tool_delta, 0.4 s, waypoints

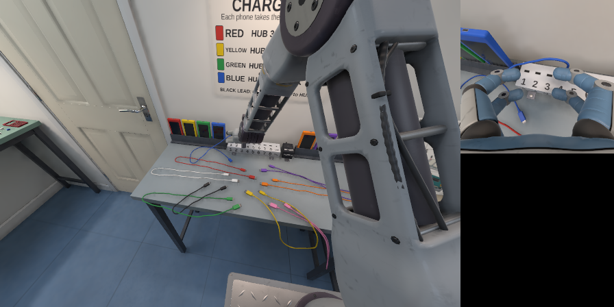R 45 466 628, -10 65 75, 99 7 8, 46, tips 18 -31 131, 18 31 130, -18 31 130, -18 -31 130. Base. Head 9 42. Camera 1415, 0 67 74, 100 0 0

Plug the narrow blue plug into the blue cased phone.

R461460498509446478501t500500500i500501500m500500500r500500500 B500500500 E500500
